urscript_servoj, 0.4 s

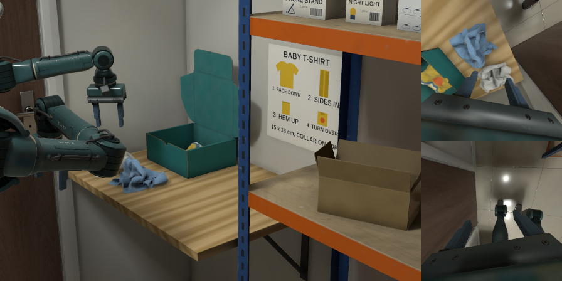R joints 72 -10 -81 86 -108 93 -103, 334 168 113, -3 13 -99, 27 -95 -13, 90. L joints 89 38 -81 63 81 -94 -108, 599 308 192, 8 5 -100, -74 68 -2, 60. Torso joints 387. Base. Camera -292 -1390 754, 57 76 -31, 80 -61 -1
servoj([1.2499, -0.1770, -1.4107, 1.5001, -1.8786, 1.6245, -1.7893]) # right
rq_move(45) # right
servoj([1.5583, 0.6649, -1.4188, 1.1055, 1.4170, -1.6490, -1.8854]) # left
rq_move(115) # left
set_torso([0.387])
set_base([0.000, 0.000, 0.0000])

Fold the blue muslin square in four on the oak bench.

servoj([1.2491, -0.1776, -1.4115, 1.4986, -1.8794, 1.6236, -1.7901]) # right
servoj([1.3789, 0.6317, -1.1988, 1.1666, 1.2826, -1.6564, -1.5828]) # left
